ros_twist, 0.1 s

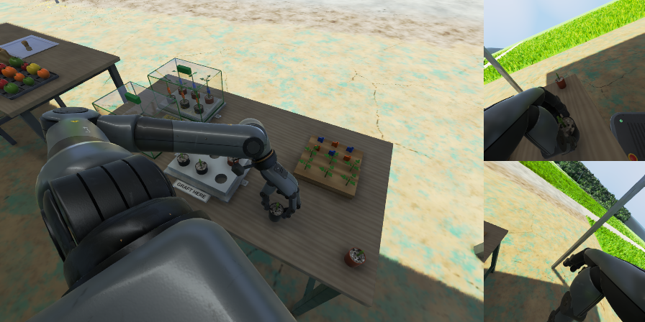R 514 -303 1319, 0 0 -100, 100 0 0, 96, tips 17 -13 122, 29 106 123, 6 107 125, -18 107 121. L 350 225 901, -22 -13 -97, -52 86 0, 33, tips 17 -21 124, 26 -71 124, 6 -70 125, -13 -40 59. Base. Head 52 50. Camera 98 61 1446, 40 50 -77, 78 -62 0

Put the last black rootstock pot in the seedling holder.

right_twist: {linear: {x: 0.000, y: 0.000, z: 0.000}, angular: {x: 0.00, y: 0.00, z: 0.00}}
right_gripper: {position: 0.096}
right_thumb: {thumb_x: 0.000, thumb_y: 0.000, thumb_z: 0.000}
right_index: {index_x: 0.000, index_y: 0.000, index_z: 0.000}
right_middle: {middle_x: 0.000, middle_y: 0.000, middle_z: 0.000}
right_ring: {ring_x: 0.000, ring_y: 0.000, ring_z: 0.000}
left_twist: {linear: {x: -0.044, y: 0.209, z: 0.028}, angular: {x: -0.01, y: -0.01, z: 0.64}}
left_gripper: {position: 0.018}
left_thumb: {thumb_x: 0.000, thumb_y: 0.000, thumb_z: 0.000}
left_index: {index_x: 0.000, index_y: 0.000, index_z: 0.000}
left_middle: {middle_x: 0.000, middle_y: 0.000, middle_z: 0.000}
left_ring: {ring_x: 0.000, ring_y: 0.000, ring_z: 0.000}
cmd_vel: {linear: {x: 0.000, y: 0.000}, angular: {z: 0.00}}
head: {pan: 0.00, tilt: 0.00}
